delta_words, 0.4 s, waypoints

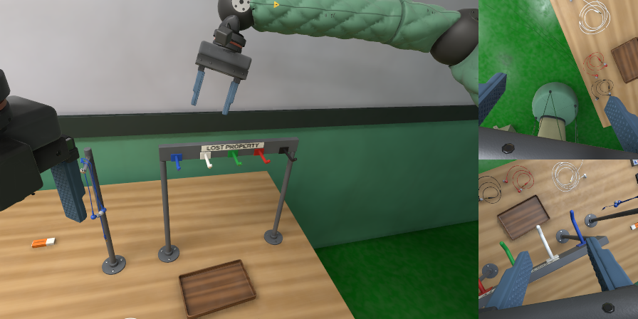R -42 246 598, -22 92 -33, -97 -25 -6, 61. L -174 216 163, 0 100 0, 38 0 93, 110. Camera 774, 5 54 84, 100 -9 0

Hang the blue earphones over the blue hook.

R left 56 down 27 near 17 tipnear 8 cw 19 tipleft 1 close 10 L right 0 tipaway 0
